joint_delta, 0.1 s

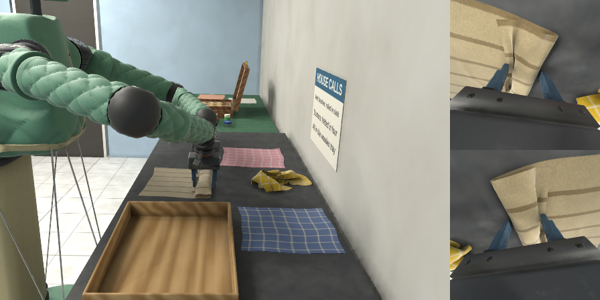R joints 84 40 -108 115 79 -60 -14, 648 -66 875, 0 21 -98, -100 -1 0, 62. L joints 62 42 -81 116 70 -78 -18, 645 71 875, 0 -21 -98, 100 0 0, 64. Torso joints 753. Base. Camera 720 -1458 1431, 0 96 -29, 100 0 2

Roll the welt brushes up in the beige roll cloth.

R512501503510507483507500 L515501498509511488508500 T501 B500500500
